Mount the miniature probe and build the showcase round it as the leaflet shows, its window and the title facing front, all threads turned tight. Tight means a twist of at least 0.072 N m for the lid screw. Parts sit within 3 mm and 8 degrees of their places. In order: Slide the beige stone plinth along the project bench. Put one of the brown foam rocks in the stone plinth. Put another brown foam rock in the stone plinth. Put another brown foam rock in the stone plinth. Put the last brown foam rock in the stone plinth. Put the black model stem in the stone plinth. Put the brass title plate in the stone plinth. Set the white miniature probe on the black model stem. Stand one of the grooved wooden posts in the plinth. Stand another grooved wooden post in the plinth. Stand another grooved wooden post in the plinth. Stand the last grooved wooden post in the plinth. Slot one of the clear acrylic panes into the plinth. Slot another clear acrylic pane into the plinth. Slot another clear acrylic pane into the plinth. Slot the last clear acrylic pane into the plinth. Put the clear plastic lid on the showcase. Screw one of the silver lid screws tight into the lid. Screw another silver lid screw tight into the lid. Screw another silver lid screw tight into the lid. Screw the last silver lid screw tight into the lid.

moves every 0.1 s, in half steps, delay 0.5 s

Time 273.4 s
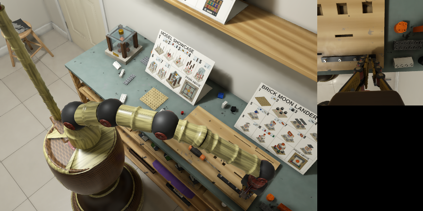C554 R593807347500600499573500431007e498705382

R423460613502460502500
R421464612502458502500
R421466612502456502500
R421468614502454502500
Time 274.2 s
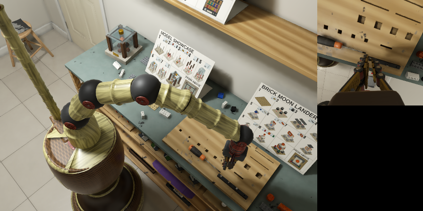C554 R571789381501600499595499468007e477668402

R420474616502448502500
R420476616502448502500
R420476616502448502500
R420478616502448502500
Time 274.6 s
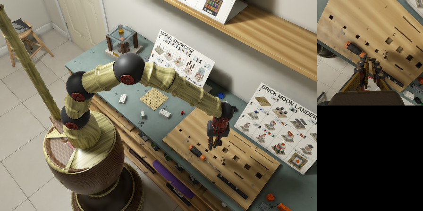C554 R555783405500600499600500502007e463657413

R420478616502446502500
R420478616502446502500
R420478616502446502500
R422478619502446502500
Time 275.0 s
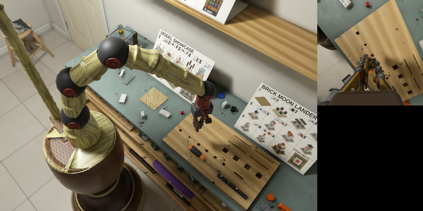C554 R539779429501600499593500537007e450649422

R422478619502444502500
R422480617502444502500
R420480616502446502500
R422480617502446502500
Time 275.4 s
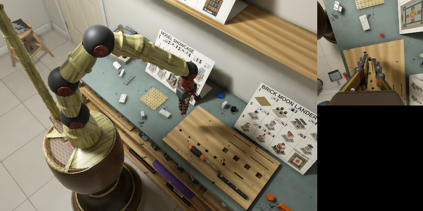C554 R523775453501600499572500569007e439645429

R422482617502446502500
R422482617502446502500
R422482617502448502500
R422484617502448502500
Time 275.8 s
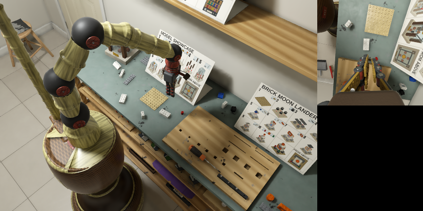C554 R507771478501600498540501592007e430643435

R422484617504448502500
R422484617504450502500
R422484617502450502500
R422486617502452502500
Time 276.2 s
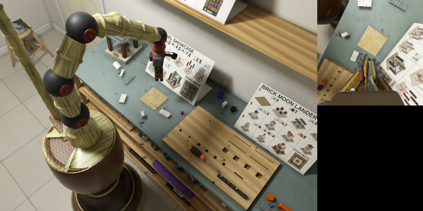C554 R491768502501600498502502600007e425643443

R422486617502452502500
R422488617502454502500
R420490616502454502500
R420492618502456502500
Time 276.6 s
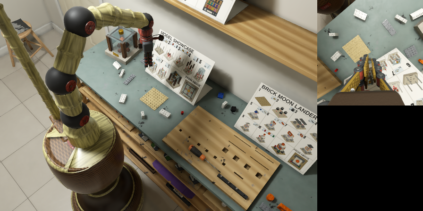C554 R475765527501600499467502594007e422645453

R422494617502458502500
R423500615502462502500
R427508609502464502500
R440520587502470500500
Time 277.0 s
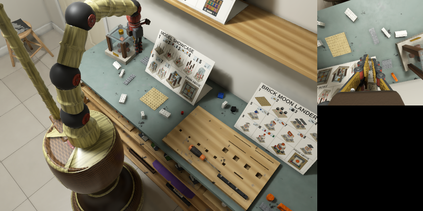C554 R459763551501600498437502578007e420649466

R459532560504478500500
R481530529504486500500
R496520508
R500508498
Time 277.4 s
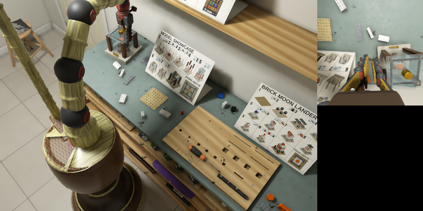C554 R443763575501600498417502556007e416658483

hold
hold
hold
hold
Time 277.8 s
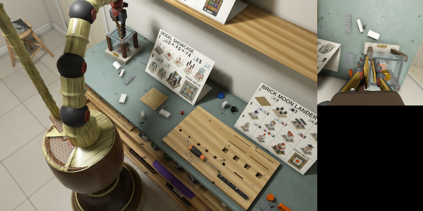C554 R435769587501600499410502544007e414663489

R502496496
R502496494
R502496494
hold
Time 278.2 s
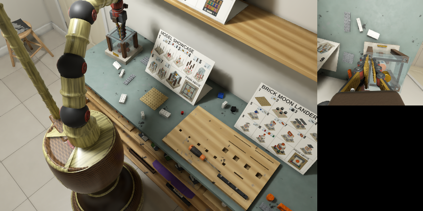C554 R435770587501600499410501544007e414664490

hold
R500506498502496500500
R500514498
R500516496502496500500
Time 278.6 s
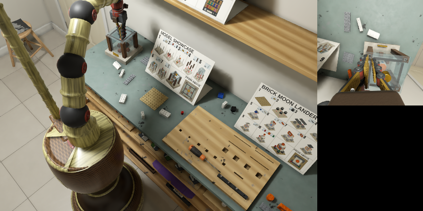C554 R436770586501600499410501544007e414663489

R500512496
R500506496
hold
hold
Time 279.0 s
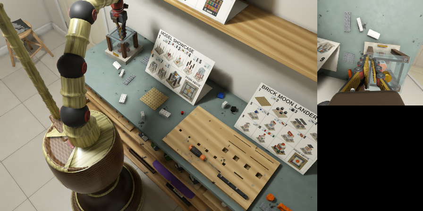C554 R436772587501600500409501542007e415664490

hold
hold
R500502496
R500506496
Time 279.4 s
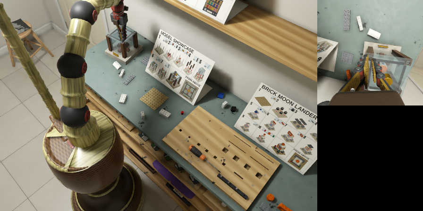C554 R436774587501600501409501541007e415664490

hold
R500498498
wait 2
R500500498
R498504498
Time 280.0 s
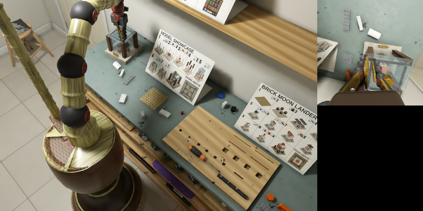C554 R436776586501600500409501541007e415665490

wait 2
R502500496502550500500
R504500494502600500500
R504502492502624500500
R502502492502626500500
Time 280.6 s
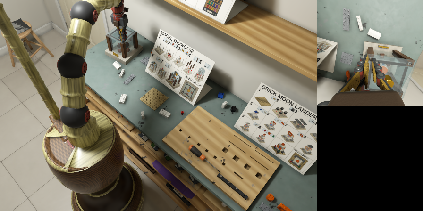C554 R436776586501600500409501541007e415665491

R500502492502626500500
R500502492502626500500
R498502492502626502500
R496502492502626502500
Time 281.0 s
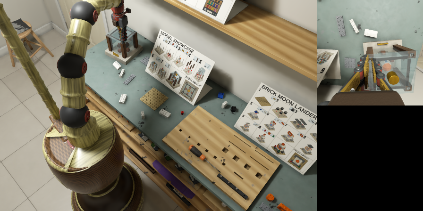C554 R437776586501600501436500577007e415665490

R496502494502626502500
R494502494502626500500
R494502496502626500500
R492502498502626502500
